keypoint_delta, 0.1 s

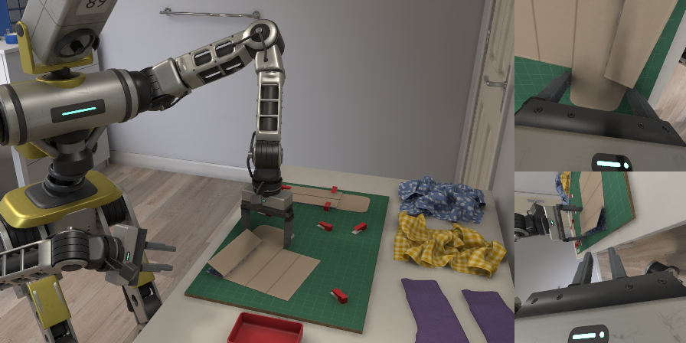R -186 576 886, 71 43 56, -16 87 -47, 28. L 24 617 1042, 0 100 0, -87 0 49, 100. Base. Camera 638, 0 39 92, 100 0 0

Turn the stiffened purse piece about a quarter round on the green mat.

R500500500 L500484501504500497497500502 B500500500
